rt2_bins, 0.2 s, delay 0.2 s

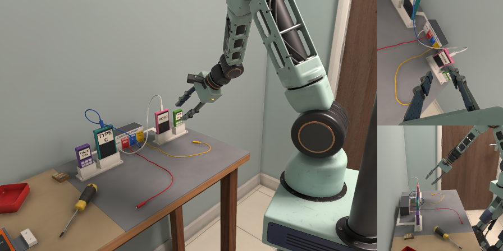R 538 -252 154, 72 -8 -69, 60 -43 68, 50. Camera -30 671 574, 47 -78 -41, -87 -49 -4

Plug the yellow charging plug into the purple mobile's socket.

0 118 121 119 89 140 178 163
